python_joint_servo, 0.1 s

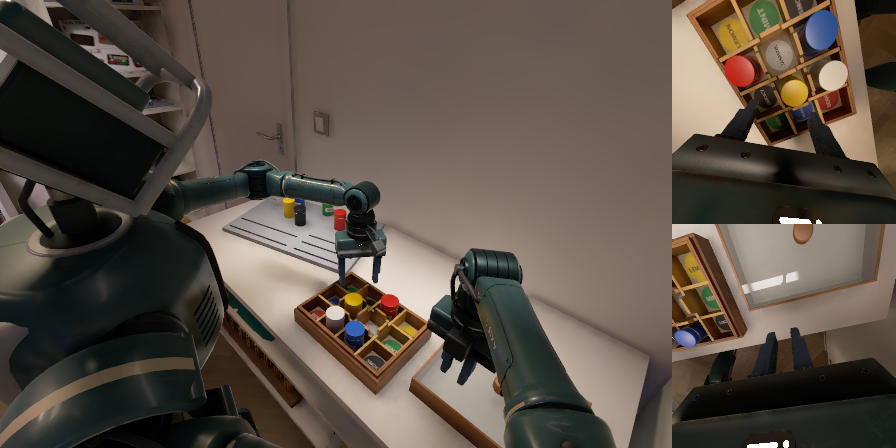R joints 102 48 -101 101 -83 87 -143, 469 -223 1011, 0 0 -100, 26 -97 0, 20. L joints 79 28 -78 92 85 -93 -49, 475 82 970, -4 -10 -99, -93 37 0, 70. Torso joints 418. Base. Camera 127 -414 1500, 42 74 -53, 88 -48 2
right.servo_j([1.774, 0.838, -1.754, 1.758, -1.442, 1.516, -2.503])
right.gripper.move(0.020)
left.servo_j([1.377, 0.489, -1.358, 1.609, 1.484, -1.628, -0.850])
left.gripper.move(0.070)
torso.move(0.418)
base.move(0.000, 0.000, 0.000)

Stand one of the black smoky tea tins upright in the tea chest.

right.servo_j([1.772, 0.838, -1.755, 1.759, -1.443, 1.514, -2.502])
left.servo_j([1.368, 0.558, -1.337, 1.581, 1.504, -1.590, -0.792])
torso.move(0.419)
